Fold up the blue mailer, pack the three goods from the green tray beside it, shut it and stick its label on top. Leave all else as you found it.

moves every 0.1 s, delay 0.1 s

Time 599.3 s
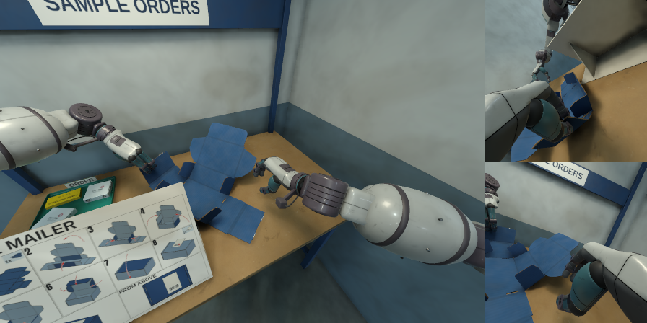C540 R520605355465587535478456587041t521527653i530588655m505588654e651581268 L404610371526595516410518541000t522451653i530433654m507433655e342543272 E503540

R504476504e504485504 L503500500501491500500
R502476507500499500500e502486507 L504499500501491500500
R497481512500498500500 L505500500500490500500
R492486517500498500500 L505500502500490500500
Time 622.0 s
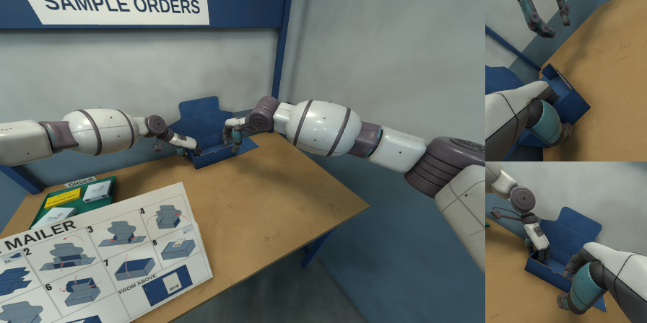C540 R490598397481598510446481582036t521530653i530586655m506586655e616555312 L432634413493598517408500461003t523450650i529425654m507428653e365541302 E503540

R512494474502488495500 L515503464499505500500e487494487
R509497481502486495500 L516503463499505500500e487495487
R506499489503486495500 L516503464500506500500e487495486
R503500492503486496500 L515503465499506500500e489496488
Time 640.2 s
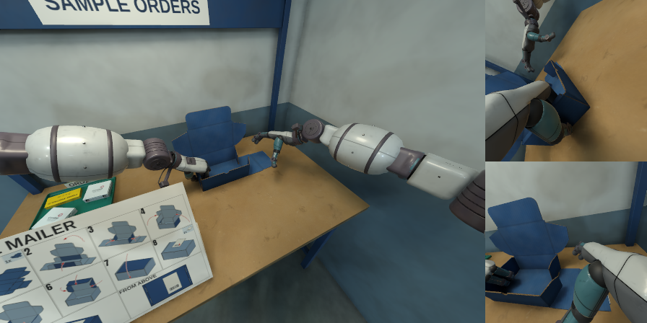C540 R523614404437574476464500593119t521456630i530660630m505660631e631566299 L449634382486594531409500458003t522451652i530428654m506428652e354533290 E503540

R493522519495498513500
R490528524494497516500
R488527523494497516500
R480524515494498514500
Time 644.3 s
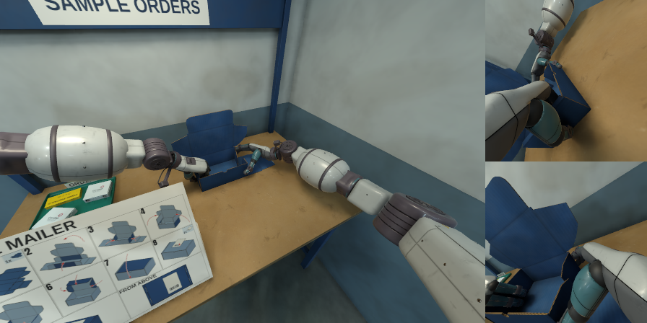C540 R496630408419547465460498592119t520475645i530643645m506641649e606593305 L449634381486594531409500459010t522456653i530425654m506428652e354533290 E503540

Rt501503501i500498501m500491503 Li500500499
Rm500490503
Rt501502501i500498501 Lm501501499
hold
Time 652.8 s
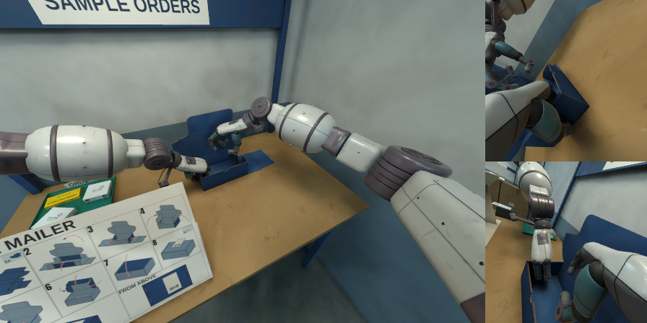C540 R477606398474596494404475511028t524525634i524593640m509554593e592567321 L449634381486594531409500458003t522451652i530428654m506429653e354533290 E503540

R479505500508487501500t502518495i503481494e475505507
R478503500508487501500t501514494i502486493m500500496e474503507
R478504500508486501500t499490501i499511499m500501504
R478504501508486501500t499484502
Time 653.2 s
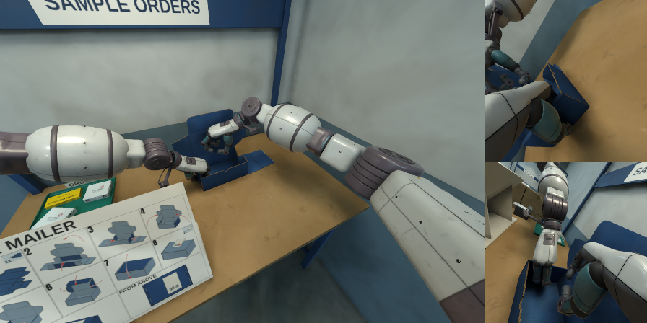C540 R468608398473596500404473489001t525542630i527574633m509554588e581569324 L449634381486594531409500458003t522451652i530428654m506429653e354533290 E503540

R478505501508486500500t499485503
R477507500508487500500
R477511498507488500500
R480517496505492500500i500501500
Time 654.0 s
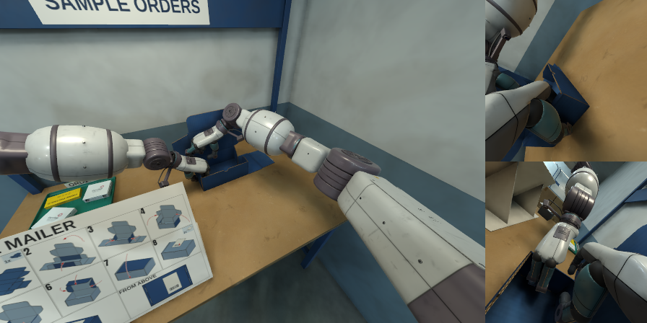C540 R454616397471596507411476462027t524526633i525591635m509555593e566572326 L449634381486594531409500458003t522451652i530428654m506429653e354533290 E503540

hold
hold
R500506500500498500500
R501511500500496500500
R500513500
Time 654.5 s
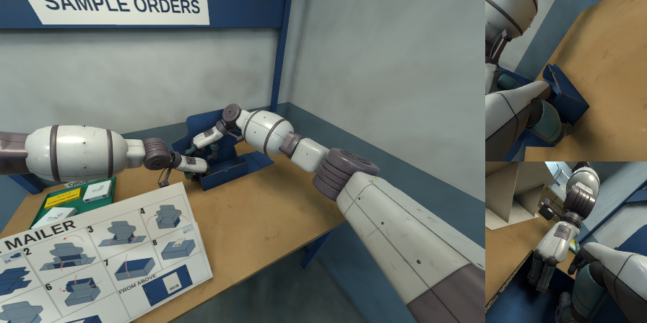C540 R454619397471596506412476460027t524526633i525591635m509555593e564573326 L449634381486594531409500458003t522451652i530428654m506429653e354533290 E503540

R500510501
R500509501
R500511500
R500514500
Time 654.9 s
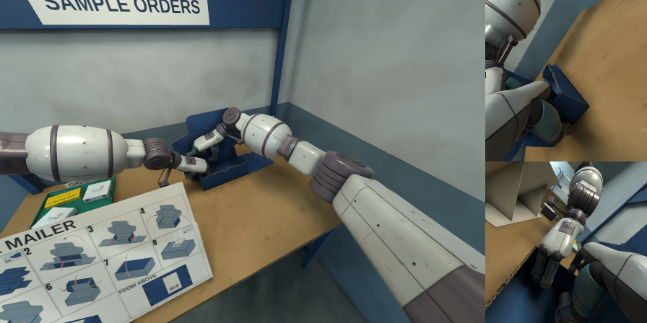C539 R454621398470595506412475459027t524526633i525592634m509555593e563575326 L449634382486594531409500458003t522451652i530428654m506429653e354533290 E503540

R500517500
R500520500i500499502
R500522500i500498503
R500522500
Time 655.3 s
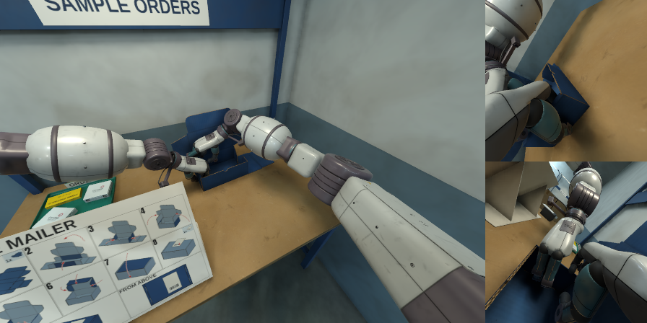C539 R454622398468595505413472460028t524526633i525593633m509555593e562576326 L448634382486594531409500458003t522452652i530427654m506429653e354533290 E503540

Ri500497504
R499521500502499496500i500496505
hold
Ri500495505
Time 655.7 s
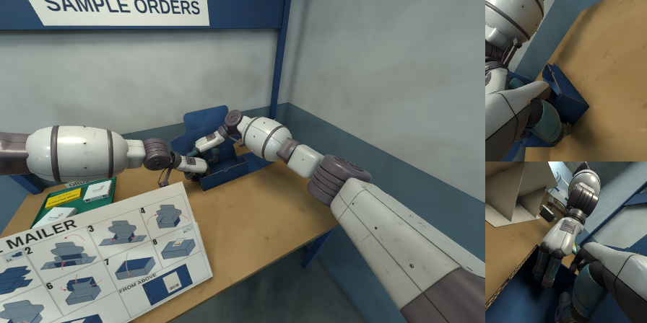C539 R454622398467594504413471459028t524526633i524593634m509555593e562577325 L448634382486594531409500458003t522452652i530427654m506429653e354533291 E503540

Ri500495505
R499521500i500495505
R499517500i500495504
R499514500i500495504e501495501
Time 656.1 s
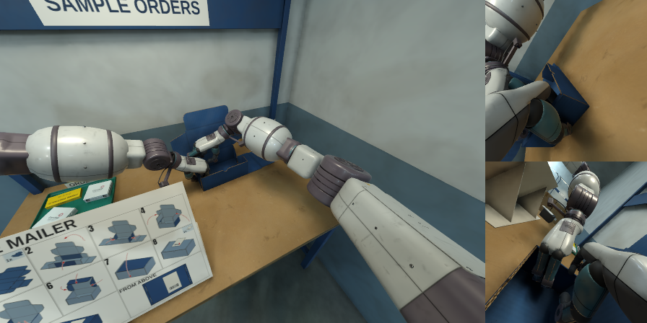C539 R454621398466594504413471459027t524526633i524592636m509555593e562577325 L448634382486594531409500458003t522452652i530427654m506429653e354533290 E503540

R499510500i500495503
R499507500
R499504500
R500501501i500498501
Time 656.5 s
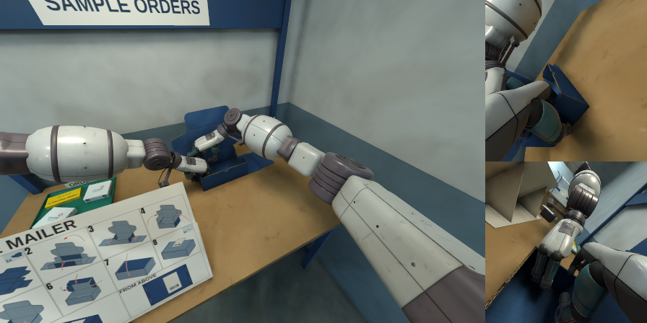C539 R454620397469595505413473459026t524526633i525588638m509555593e563575326 L449634382486594531409500458003t522452652i530428654m506429653e354533290 E503540

R500497501i500499500
R500494500i500501499
R500494500i500503498
Ri500503498
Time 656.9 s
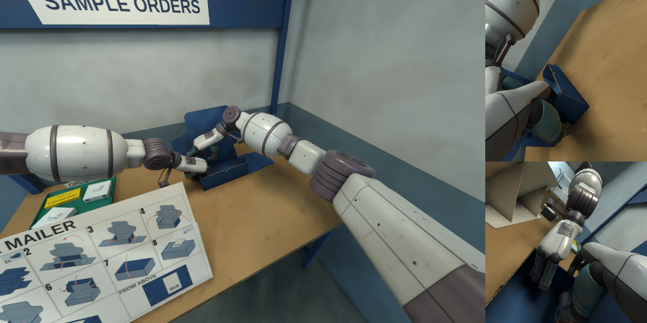C540 R454619397471595506412475459026t524526633i525588637m509555593e564573326 L449634381486594531409500459003t522452652i530428654m506429653e354533290 E503540

Ri500503498
R500500500
Lt501479492i500512496m500506497
Lt500493498i500504499m500502499
Lt500501500i500499500m500499500
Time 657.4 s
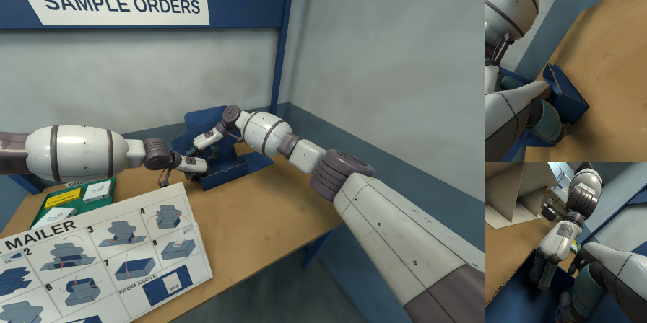C540 R454618397471595506412476459027t524526633i525591635m509555593e564573326 L449634381486594531409500459004t522452652i530427654m506428653e354533290 E503540

hold
Li500499500m500499500
Lt500500499i500499500
Lt500502500i500497500m500497500
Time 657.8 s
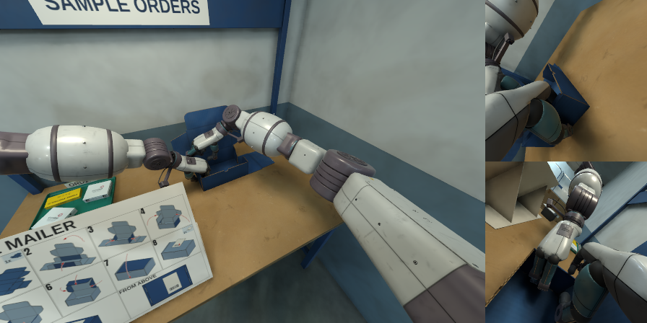C540 R454618397471595506412476459027t524526633i525591635m509555593e564573326 L449634381486594531409500459007t522454653i530426654m506427653e354533290 E503540

Lt500504500i500495500m500496500
Lt500504500i500495500
Lt500502500
hold
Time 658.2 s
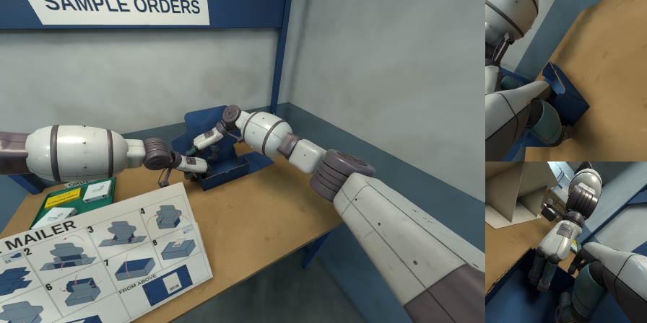C540 R454618397471595506412476459027t524526633i525591635m509555593e564573326 L449634382486594531409500459015t522458653i530421654m506423653e354533290 E503540

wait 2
Lm500501500
Li500501500
Lm500501499
hold
Li500501500
Li500501500
Li500502500
hold
R501499500 Lt499501501i500498501m500498502
R508491502 L500501501500499500500t499498501m500501502
R517484504 L500501501500497500500
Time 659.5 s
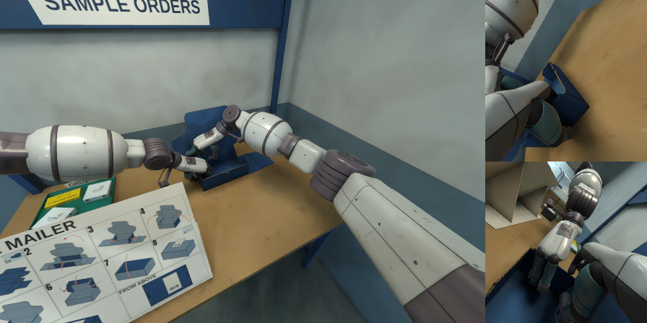C540 R455617397471595506412476459027t524526633i525591635m509555593e565573326 L449634382486594531409500458016t521458653i530421654m506422654e354533290 E503540

R529483508501502498500e522488501 L501501501500496501500t500495500i500498500m500504500
R536488511501504497500e526488500 L501501501500496501500t500495500m501500500
R542492514501505496500e528488499 L501501502500496500500t500495500m500499500
R543495515501505496500e526490498 L501501502500497500500t501494498i500503499m500502499
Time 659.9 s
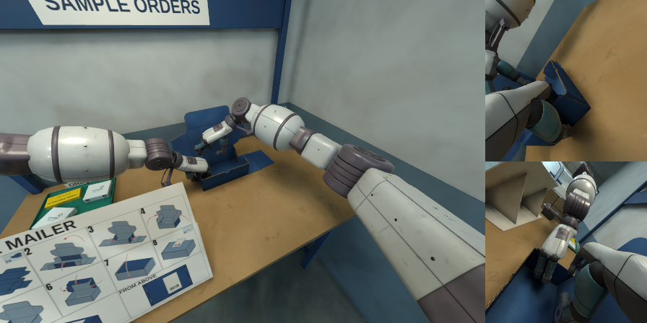C540 R469612402475596509410480463027t524526633i525591635m509555593e575568326 L449634382484594530412500453013t521454654i530420654m506423655e354535290 E503540

R543496515502505495500 L501501501500498500500t502483493i500512497m500508497
R542497517502504495500 Lt504472487i500519494m500512495
R538504524502502495500 Lt503473487i500517494m501512495
R531512530502499495500 Lt503474488
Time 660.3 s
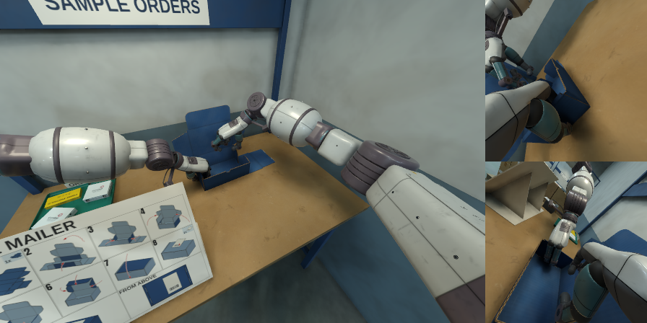C540 R486611410481597513407486467027t524526633i525591635m509555593e582565325 L449634382483594530412500452004t522449652i530425653m506425654e354535290 E503540

R523521529501498494500 L499500501
R517526524501498495500e476496506 Lt502480492i499511497m500509497
R509530514e482502503 Lt501484493i499509497m500508497
R505530506
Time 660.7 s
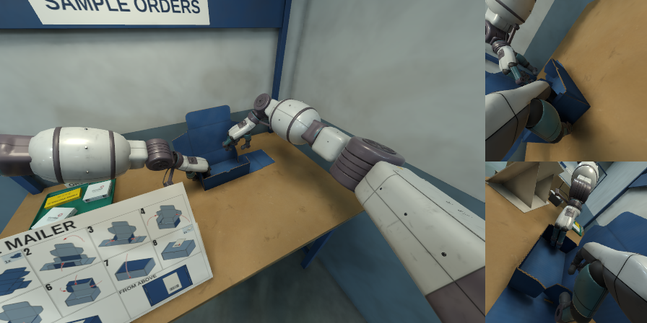C540 R494620419486598513407492464027t524526633i525591635m509555593e574564327 L449634382484594530412500452004t522449652i529425653m506425654e354535290 E503540

R510523503502500499500 Lt502480492i500511496m500509496
R519512505504500500500 Lt502477490i500513496m500510496
R526505508507501502500 Lt502478491i500512496m500509496
R527505510509501503500 Lt501483493i500509497m500507497
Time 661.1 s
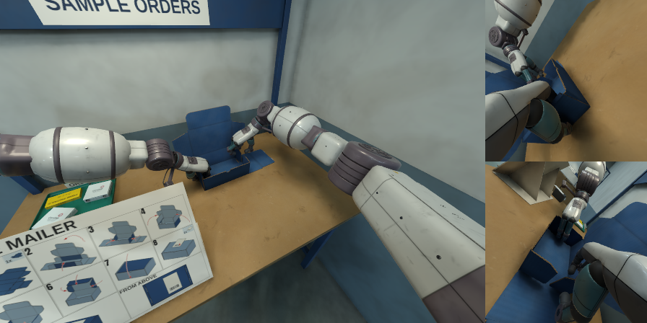C539 R501626422485597518407493464027t524526633i525591635m509555592e577568325 L449634382484594530412500452004t522450652i529426653m506426654e354535290 E503540

R525503515511501504500m499499501
R520503519512501504500
R514502523512501504500e508504497
R509503524510501504500e499501500
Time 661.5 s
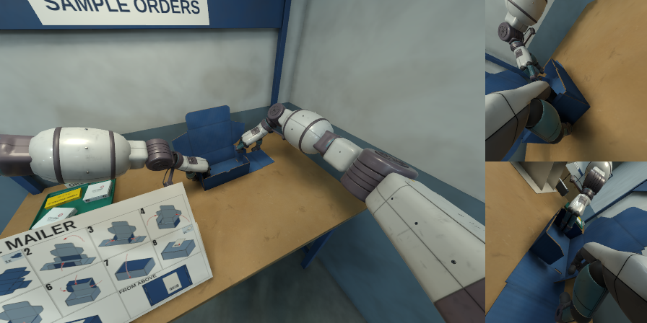C540 R509627430480592533407493464027t524526633i525591635m508554593e584571323 L449634382483594530412500452004t522450652i529426653m506426654e354535290 E503540

R505502516506501503500e498501500
R501500505
R498495491497500498500m501500500
R494490481493499497500
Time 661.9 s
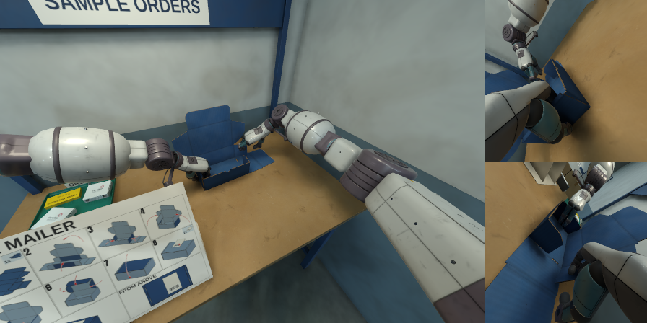C540 R510627432479591537407493465027t524526633i525591635m508554593e584571323 L449634382484594530412500452004t522450652i529426653m506426654e354535290 E503540

R489484479491499496500
R487480482491499496500
R485476485491499497500
R486478486491500497500
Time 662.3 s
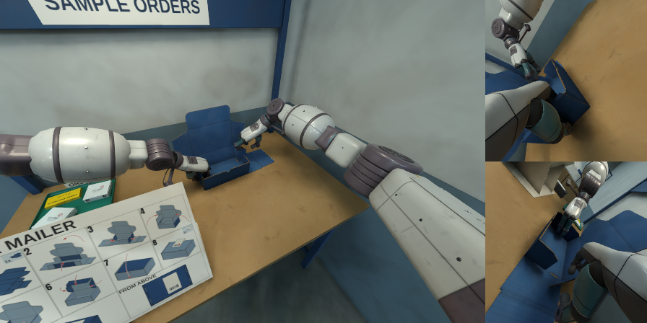C540 R505619424483595526407493464027t524526633i525591635m509554593e584566324 L449634382484594530412500452004t522450652i529426653m506426654e354535290 E503540

R494485489490506499500
R502491493489512500500
R509496494489515501500e515497497
R509496494489516501500
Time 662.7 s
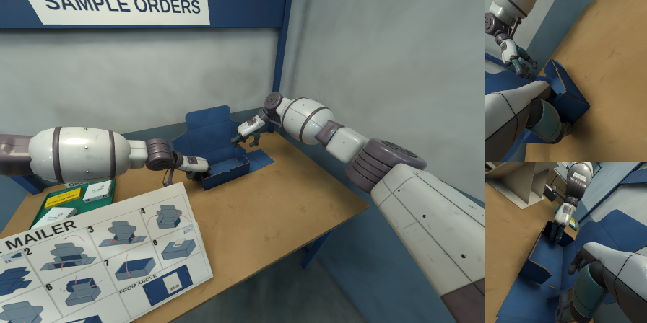C540 R504615420487598513403490479027t524526633i525591635m509554593e586564324 L449634382484594530412500452004t522450652i529426653m506426654e354535290 E503540

R509496495490517501500
R507496494490516501500
R508496494490516501500
R509496494490516501500 Lt500483494m501508497
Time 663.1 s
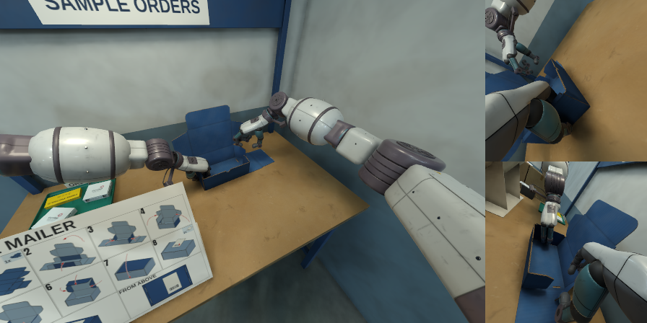C540 R508613417488599502401488504027t524526633i525591635m509554593e593563322 L449634382484594530412500452004t522450652i529426653m506426654e354535290 E503540

R510496495490516500500
R509496494489516501500e516494495
R508496494489516501500
R508496494490516501500
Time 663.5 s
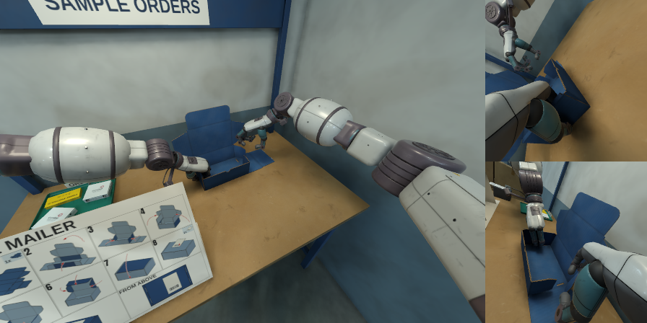C540 R512612414486599490405490528027t524526633i525591635m509554593e600562320 L449634382483594530412500452004t522450652i529426653m506426654e354535290 E503540

R509496494490515501500
R510496494490516501500
R509497495490516501500
R509497495490516501500
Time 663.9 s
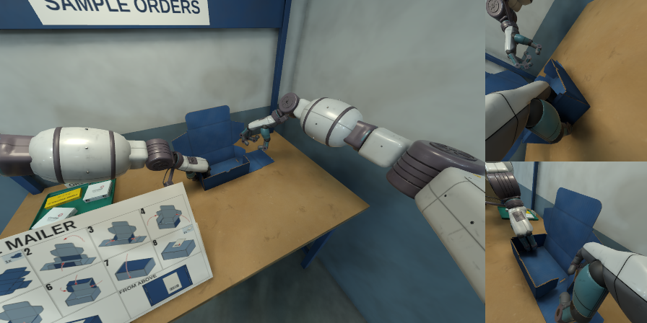C540 R515610411482596480414494550027t524526633i525591635m509554593e607560317 L449635382483594530412500452004t522450652i529426653m506426654e354535290 E503540

R509499496490515503500e515497493
R509501496490515505500e516500491
R509504498491515507500e516506490
R509505499491514509500e515510489
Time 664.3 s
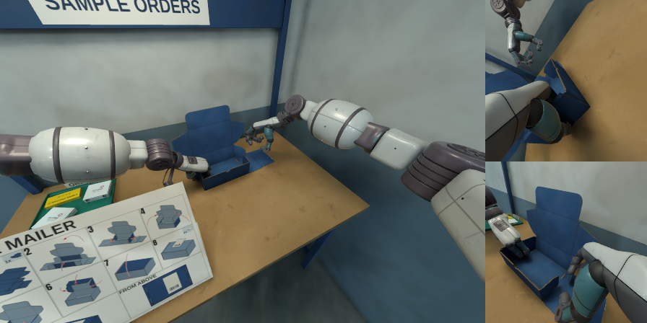C540 R518610410471591472427498569027t524526633i525591635m509554593e613560313 L449634382483594530412500452004t522450652i529426653m506426654e354535290 E503540

R509507499492514510500
R508507500492514510500
R507509499492514510500
R508508500492514511500
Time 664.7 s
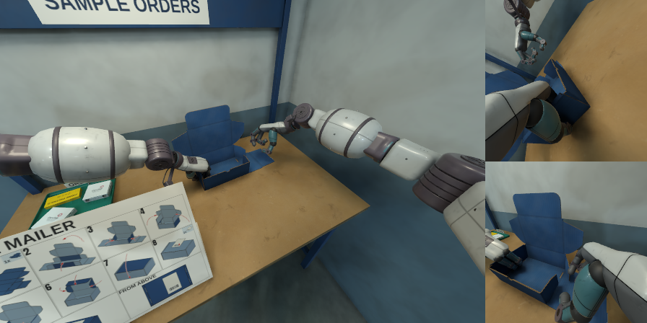C540 R520612409453582469443498582027t524526633i525591635m509554593e619565308 L449634382483594530412500452004t522450652i529426653m506426654e354535290 E503540

R508508500492514511500
R508507500492513510500
R504505499495508507500
hold
